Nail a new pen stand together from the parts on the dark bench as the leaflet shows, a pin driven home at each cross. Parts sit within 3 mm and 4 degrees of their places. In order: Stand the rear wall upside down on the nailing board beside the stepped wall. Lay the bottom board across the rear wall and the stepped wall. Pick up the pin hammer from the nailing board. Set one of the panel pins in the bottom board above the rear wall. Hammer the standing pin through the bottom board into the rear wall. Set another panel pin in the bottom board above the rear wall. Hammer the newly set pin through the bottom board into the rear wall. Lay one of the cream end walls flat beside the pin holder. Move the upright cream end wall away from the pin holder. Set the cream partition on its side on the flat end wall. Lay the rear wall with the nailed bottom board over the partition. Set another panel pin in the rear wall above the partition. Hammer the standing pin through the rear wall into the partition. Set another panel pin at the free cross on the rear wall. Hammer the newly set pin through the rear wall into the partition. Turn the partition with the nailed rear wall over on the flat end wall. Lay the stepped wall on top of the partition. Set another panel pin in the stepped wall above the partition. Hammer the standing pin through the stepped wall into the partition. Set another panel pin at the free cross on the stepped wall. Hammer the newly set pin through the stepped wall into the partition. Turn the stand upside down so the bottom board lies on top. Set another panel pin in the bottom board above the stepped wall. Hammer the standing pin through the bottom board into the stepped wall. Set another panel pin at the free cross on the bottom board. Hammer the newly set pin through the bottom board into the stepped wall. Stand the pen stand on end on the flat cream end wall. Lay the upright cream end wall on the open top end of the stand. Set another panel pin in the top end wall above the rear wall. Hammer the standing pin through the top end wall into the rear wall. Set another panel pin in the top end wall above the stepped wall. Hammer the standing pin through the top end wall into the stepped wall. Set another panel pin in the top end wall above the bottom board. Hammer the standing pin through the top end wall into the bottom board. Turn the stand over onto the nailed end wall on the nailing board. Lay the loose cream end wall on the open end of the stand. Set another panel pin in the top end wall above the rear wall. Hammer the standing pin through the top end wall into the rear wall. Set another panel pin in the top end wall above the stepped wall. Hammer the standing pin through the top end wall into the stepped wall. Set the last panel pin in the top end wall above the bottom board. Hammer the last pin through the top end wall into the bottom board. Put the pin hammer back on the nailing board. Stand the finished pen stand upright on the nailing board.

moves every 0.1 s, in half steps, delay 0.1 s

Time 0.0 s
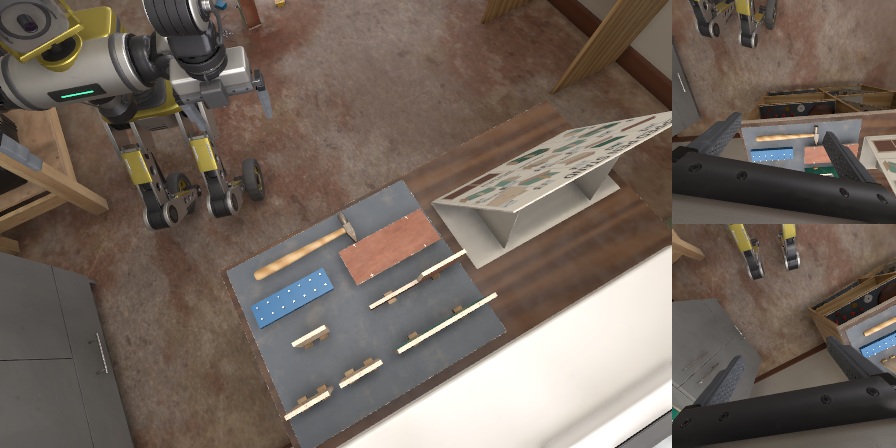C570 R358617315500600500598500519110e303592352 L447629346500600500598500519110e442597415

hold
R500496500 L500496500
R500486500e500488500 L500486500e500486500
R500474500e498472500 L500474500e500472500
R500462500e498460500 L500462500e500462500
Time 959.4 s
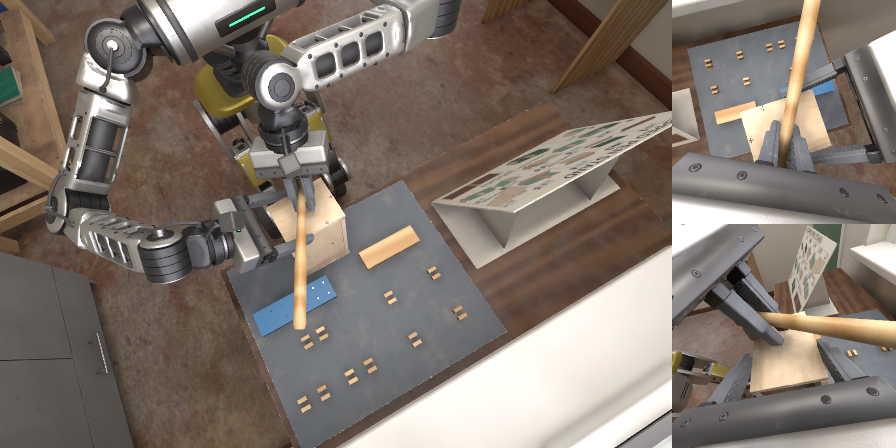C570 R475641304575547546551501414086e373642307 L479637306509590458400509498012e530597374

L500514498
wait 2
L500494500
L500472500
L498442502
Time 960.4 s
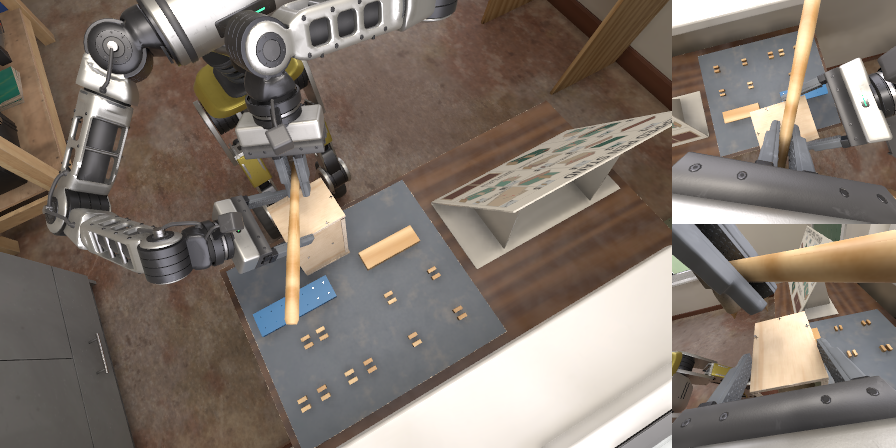C570 R475641304575547546551501414086e373642307 L478623307509590458400509498012e528591374

L502510500
L507612496
L512682498
L504546501
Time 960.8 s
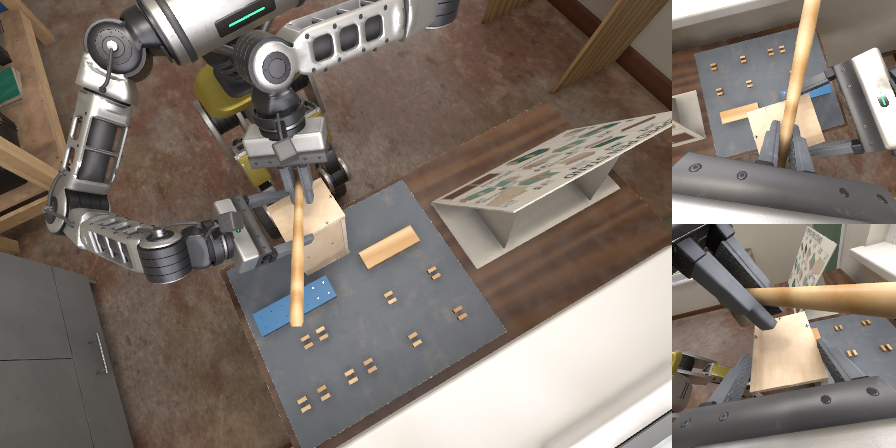C570 R475641304575547546551501414086e373642307 L479636307509590458400509498012e529594374

L495398503502500498500
L492394491
L494472501
L502544498
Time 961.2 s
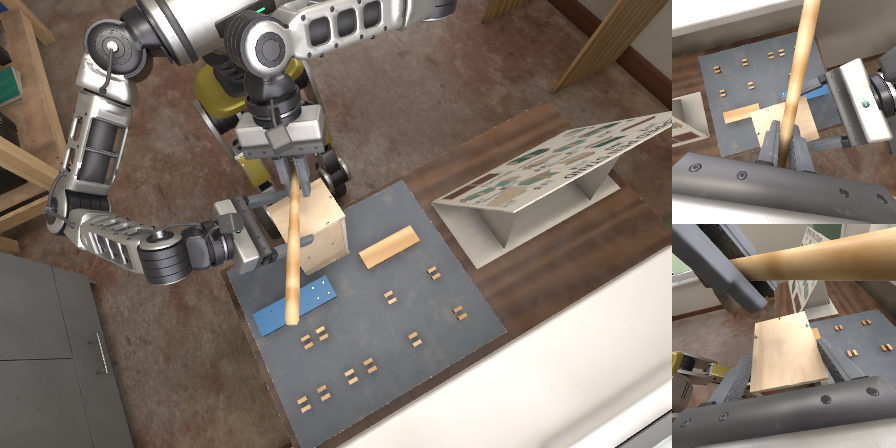C570 R475641304575547546551501414086e373642307 L478624307509590458400509498013e528591374

L503562495
L502556498
L500540498
L502526498
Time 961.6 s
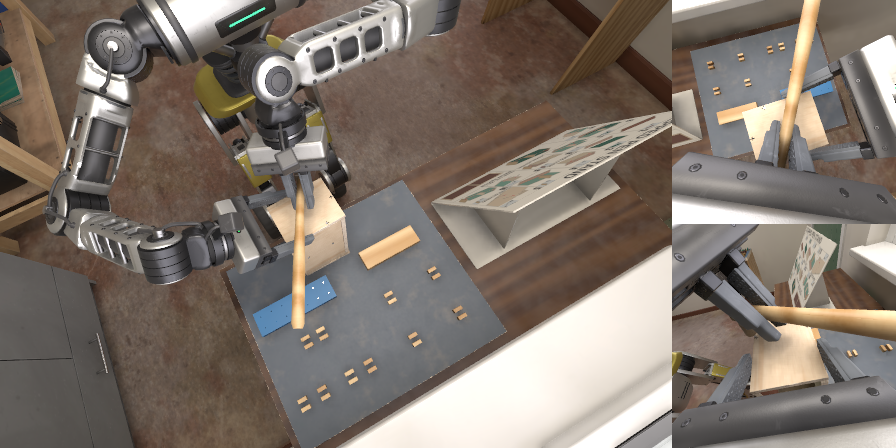C570 R475641304575547546551501414086e373642307 L479635306509590458400509498012e530596374

L500518500
L500514500
hold
hold
hold
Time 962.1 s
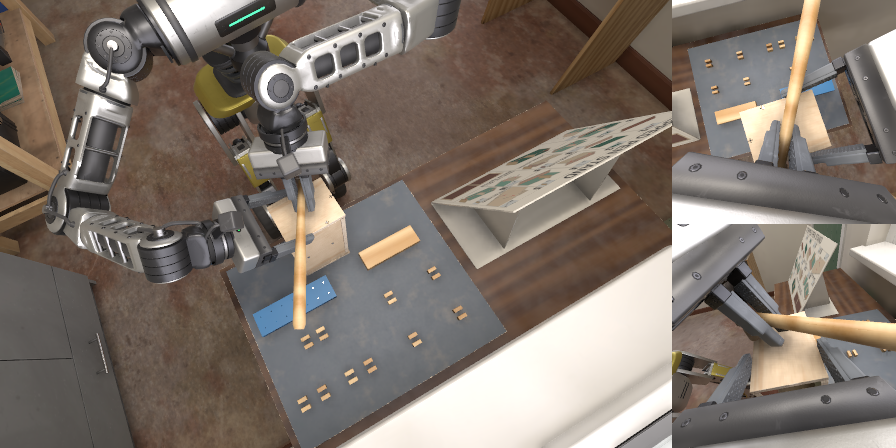C570 R475641304575547546551501414086e373642307 L479637306509590458400509498012e530597373

hold
L502516498
L502520498
L503528495
L503538495
L505546495
L505552495
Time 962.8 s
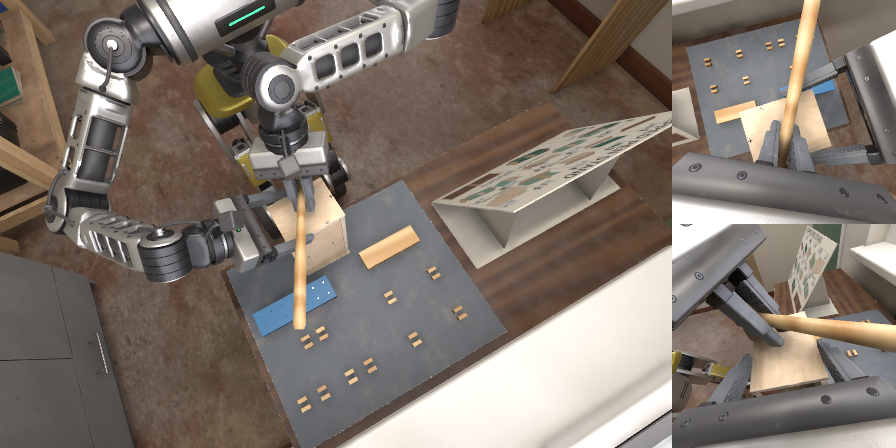C570 R475641305575548545551501414086e373642308 L478637306509591459400509498012e530598373

L505552493
hold
hold
hold
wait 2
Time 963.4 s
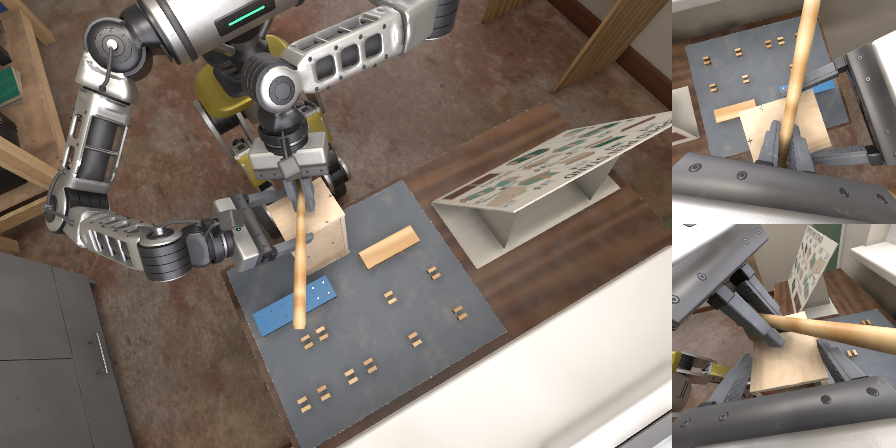C570 R475641305575548545551500414086e373642308 L478637306508591460400508498012e529598373

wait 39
L505546493
L505536493
L503524495
L501516496
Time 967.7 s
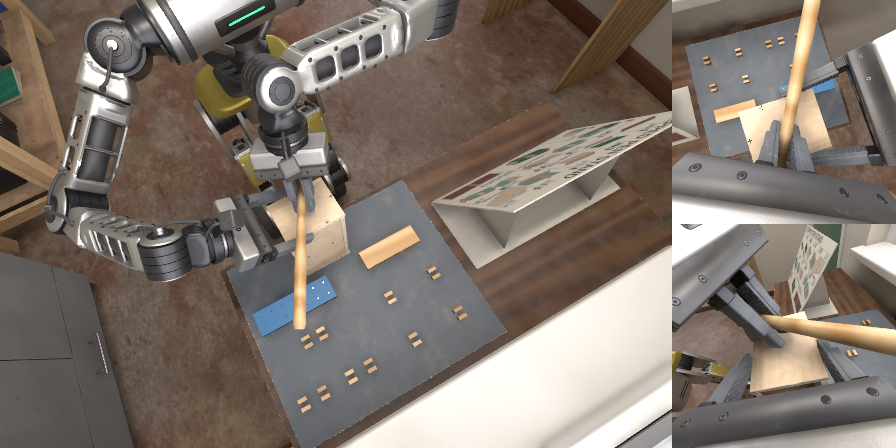C570 R475641305575548545551500414086e373642307 L478638306509591460400509498012e529598373

L502510498
L500508498
hold
hold
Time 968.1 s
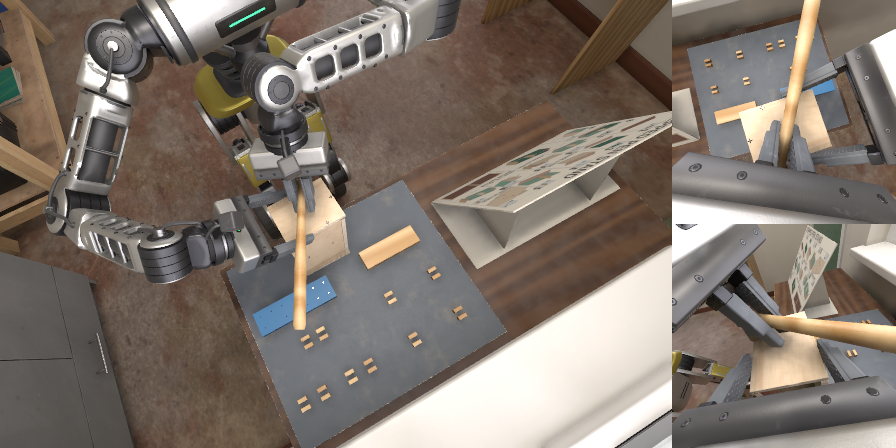C570 R475641304575548546551501414086e373642307 L479637306509590458400509498012e530598373

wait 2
L502514498
L502518498
L503528495
L503538495
L505544495
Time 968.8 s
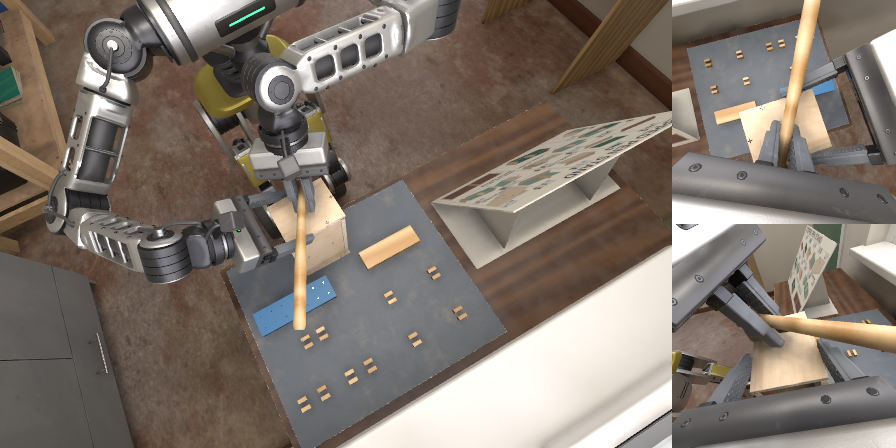C570 R475641304575548545551501414086e373642307 L479637306509590458400509498012e530598373

L505550493
L505552493
hold
hold
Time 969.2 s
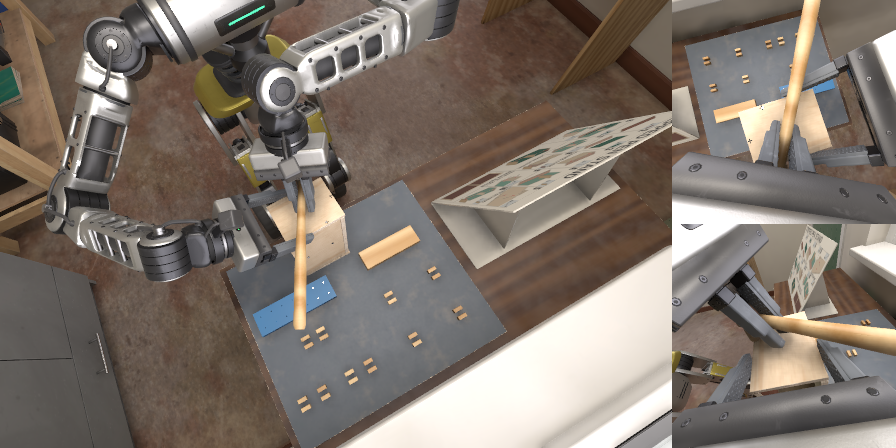C570 R475641305575548545551500414086e373642308 L478638306508591460400508498012e529598373

hold
hold
hold
hold
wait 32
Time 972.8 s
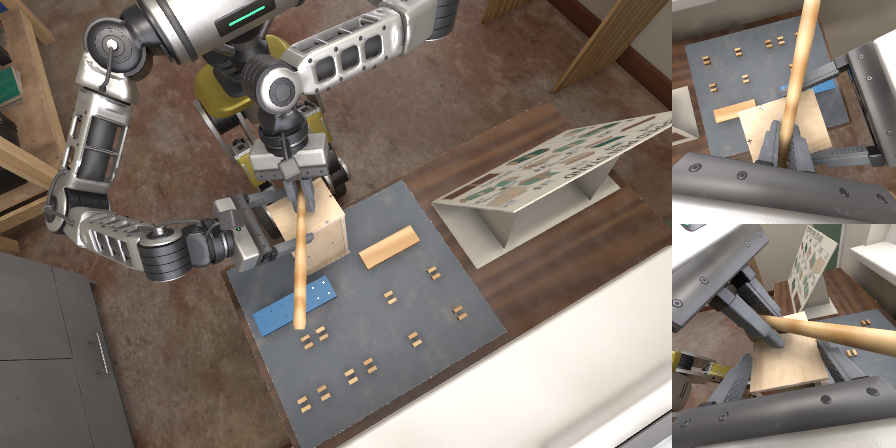C570 R475641305575548545551500414086e373642307 L478638306509591460400509498012e529598373

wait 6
L507548493
L505536493
L503524493
L503516493
L501510496
L500510498
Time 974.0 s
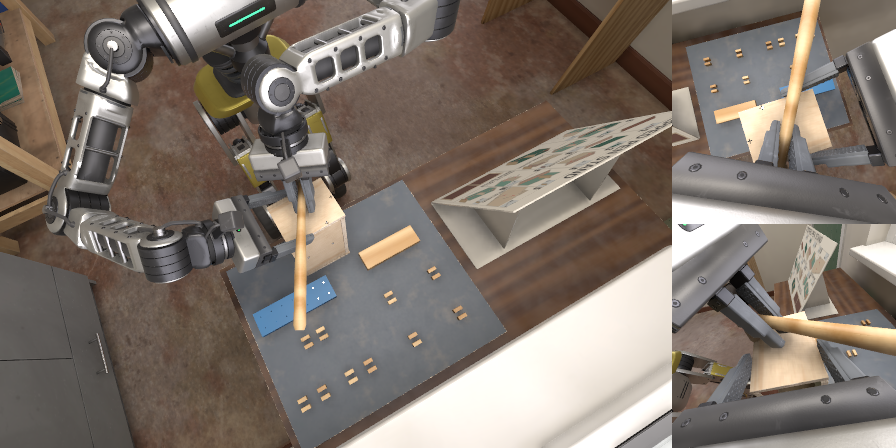C570 R475641304575548545551501414086e373642307 L479638306509591459400509498012e529598373

L500510498
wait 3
L502514498
L502518498
L503528495
